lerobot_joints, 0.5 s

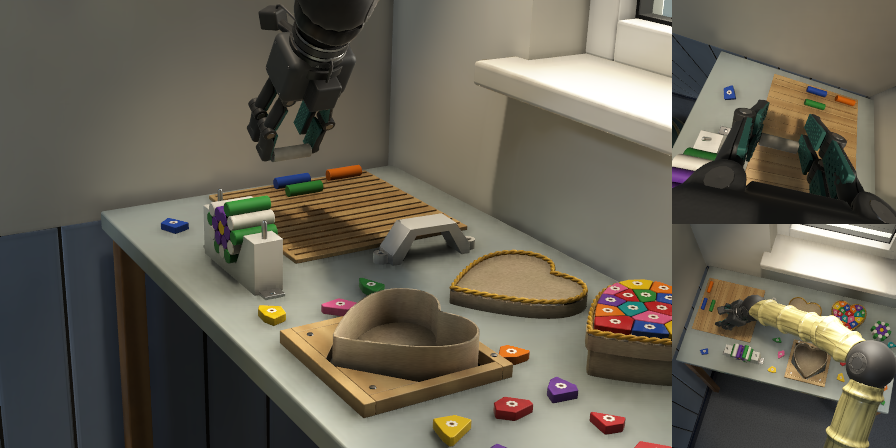R joints 122 26 36 97 -28 -22 132, 841 -53 927, 24 53 -82, 92 -39 2, 50. Torso joints 614. Camera -123 -899 1295, 73 58 -35, 63 -78 1
{"j1.pos": 122.3, "j2.pos": 26.4, "j3.pos": 35.5, "j4.pos": 96.9, "j5.pos": -28.0, "j6.pos": -22.2, "j7.pos": 132.2, "grip.pos": 44, "t1.pos": 614.2}

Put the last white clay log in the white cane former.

{"j1.pos": 130.4, "j2.pos": 29.5, "j3.pos": 28.3, "j4.pos": 112.9, "j5.pos": -30.2, "j6.pos": -13.8, "j7.pos": 134.7, "grip.pos": 43, "t1.pos": 615.7}
